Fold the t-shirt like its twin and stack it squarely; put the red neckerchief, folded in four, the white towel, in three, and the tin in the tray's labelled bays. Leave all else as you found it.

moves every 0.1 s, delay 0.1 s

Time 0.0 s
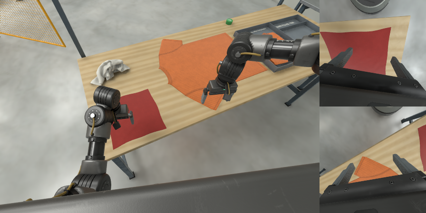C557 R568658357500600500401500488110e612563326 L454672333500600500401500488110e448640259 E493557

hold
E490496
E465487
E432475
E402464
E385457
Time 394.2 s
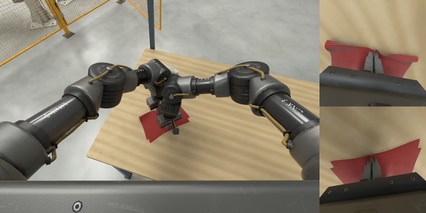C558 R512688334499600503412500453003e566589323 L500688356501600498588500547003e464587319 E500558

R500501500
hold
hold
hold
hold
R500502500
hold
L500502500
R500501500
hold
L500501500
hold
R500502500
hold
R500501500
hold
hold
hold
hold
R500502500
hold
hold
R500501500
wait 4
R500502500
hold
hold
R500501500
hold
hold
R500499500 L500500500
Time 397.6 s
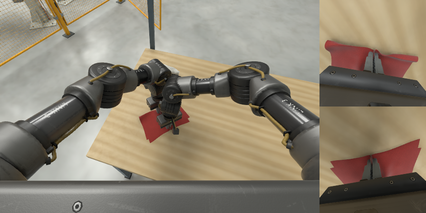C558 R512688334499600503412500453003e566589323 L500688356501600498588500547003e464587319 E500558

R500497500 L500497500
R500494501 L499494501
R500491501 L499491501
R500489500 L500488500
R501487499499500500500 L500487500
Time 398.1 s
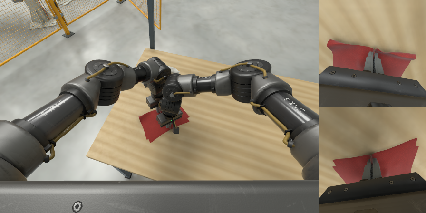C558 R512684334499600503412500453003e567587324 L500684356501600498588500547003e461585321 E500558

R501486499 L500486500
R500486500 L500486500
R500487500 L500487500
R499487499 L499487500
R500486499 L499486500499500500500
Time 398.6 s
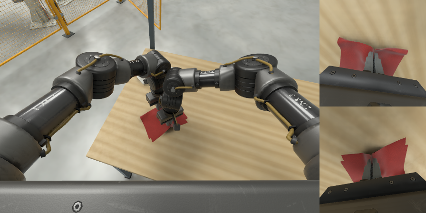C558 R512676334499600502412500453003e568583325 L500676356501600498588500547003e458581323 E500558

R500486500 L500486500
R500488500 L500488500
R500491500 L500490500
R500493500 L500492500
R500494500 L500495500
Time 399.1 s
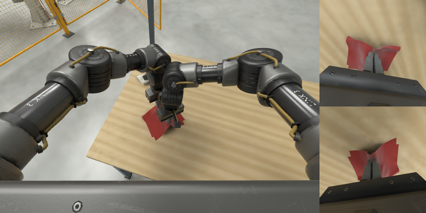C558 R512671334499600502412500453003e569580327 L500671356501600497588500547003e456577325 E500558

L500497500
hold
hold
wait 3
R500497499e498493502 L500497500
R500494499e497487504 L500494500
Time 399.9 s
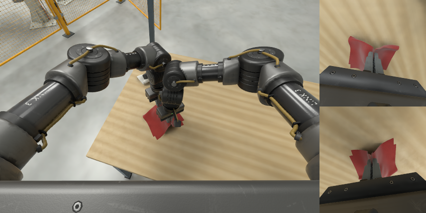C558 R512670334499600502412500453003e569579327 L500670356501600497588500547003e455576325 E500558

R500491500e498486504 L500491500
R500488500e498486504 L499489499
R500485500 L500485500
R500483500 L500483500500501500500
R500482500e500481504 L500481500
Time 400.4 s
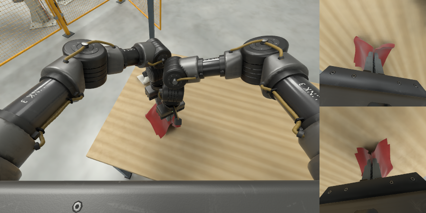C558 R512664334499600502412500453003e569571329 L500664356501600497588500547003e453572327 E500558

R500481500e498476505 L500481500e494484503
R500482499e499479503 L500482499500499500500e495481504
R501482499500499500500 L499482498501498500500e495480505
R503483498500495500500 L499482496500495500500e494480504
R504483498500492500500 L498483494500492500500e491480503
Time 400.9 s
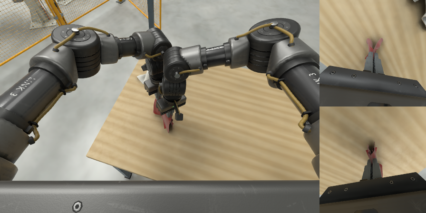C558 R513655334498600503413500451003e569561331 L500655356502600498587500548003e450563329 E500558

R505484498499490500500 L497484493500490500500e491483503
R505485499499490500500e504481501 L497485493500490500500e490488502
R504487499500489500500e501477501 L497487493499489500500e491492501
R505488499500488499500 L497488493499489500500
R505489499500488500500 L497489493500489500500
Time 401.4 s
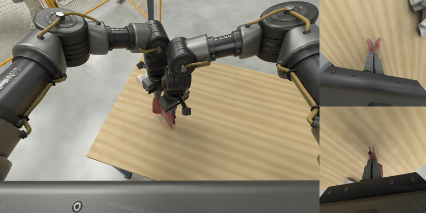C558 R515648333498600502423500436003e571552331 L499648352502600498577500564003e445557330 E500558

R505490500500489500500 L498490493500489500500e492502501
R505491501500489500500 L498491493500488500500e490507500
R505492500500489500500 L498493492500488500500e494502501
R504493500500488500500 L497494493500489500500e495493501
R504494501500488500500 L498494493500489500500e496488501
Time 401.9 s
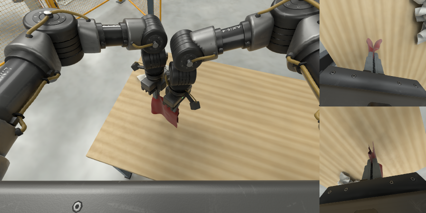C558 R518642333498600501440500420003e574548331 L497643348503600499561499579003e441557330 E500558

R504495501500489500500 L498495492499489500500e497488501
R504495501500489500500 L498495492499488500500e498486502
R503495501500488500500 L498495493500488500500e497486500
R503497501500488500500 L499496492500489500500e498487501
R502497502500489500500 L499497492500489500500e498487501
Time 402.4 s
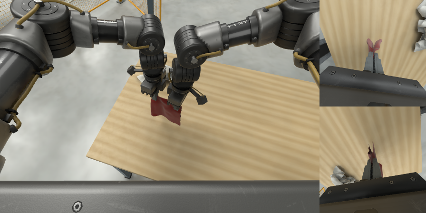C558 R519640333497600501456500410003e576545331 L496640345503600499545499590003e440550331 E500558

R503497502500489500500 L498497492500488500500e499485500
R503497502500488500500 L499497492499488500500e498488500
R503498502500488500500 L499498492499489500500e498493500
R502499502500489500500 L499499492500489500500
R501498502500489500500 L500498493500489500500
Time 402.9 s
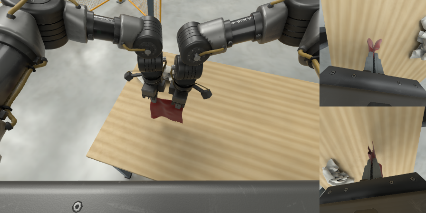C558 R521639335497600500475500403003e577543330 L496639341503600499525500597003e439545331 E500558

R501499502500489500500 L500499492500489500500
R501499502500488500500 L500499492500489500500
R502499502500489500500 L500499493500490500500
R501499502500492500500 L500500494500491500500
R501499502500494500500 L500500495500493500500e500497500
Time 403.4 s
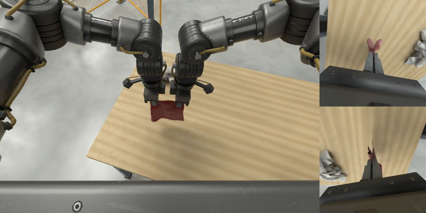C558 R521639336497600500495500400003e578542330 L496639337503600500506500600003e438547331 E500558

R501499501500495500500 L500500497500495500500e500494500
hold
R500500499
L500499500
hold
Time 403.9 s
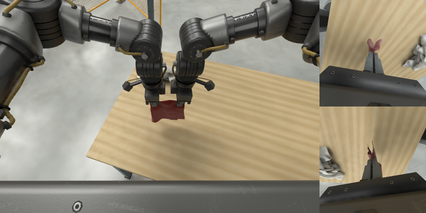C558 R522638336497600500500500400003e578542330 L496638336503600500500500600003e438545330 E500558

hold
hold
hold
hold
hold
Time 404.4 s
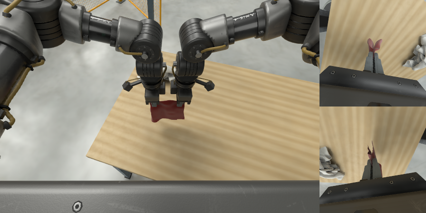C558 R522638336497600500500500400003e578542330 L496638336503600500500500600003e438545330 E500558

hold
hold
B500500497
B500500493
B500500487
B500500481
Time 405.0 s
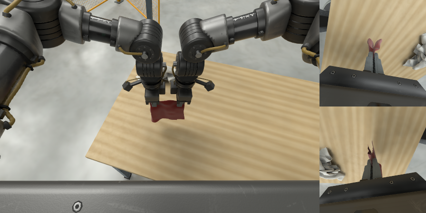C558 R522638336497600499500499400003e577542331 L496638336503600500500500600003e438545330 E500558

B500500475
B500500469
R501500500 B500500464
B500500460
L501500500 B500500454
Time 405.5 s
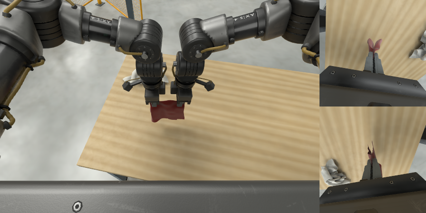C558 R522638336497600500500500400003e578542330 L496638336503600500500500600003e439545330 E500558

B500500450
B500500445
R501499499 L501499499 B500500441
R501499499 B500500437
B500500433
